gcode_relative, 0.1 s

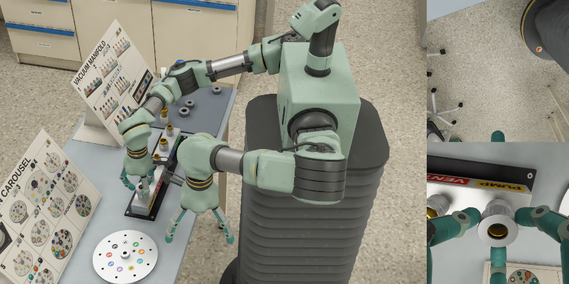R 515 45 944, 0 0 -100, 58 81 0, 40, tips 0 -28 147, 24 14 146, -24 15 146. L 326 360 1162, 0 0 -100, 0 -100 0, 142, tips 0 82 147, 71 -41 147, -71 -41 147. Base. Camera 298 1178 2190, 0 -73 -68, -100 -1 1

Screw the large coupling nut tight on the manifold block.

T1 G91 G1 X-0.5 Y-0.1 Z0.5 A0.0 B0.0 C12.3 S45.3
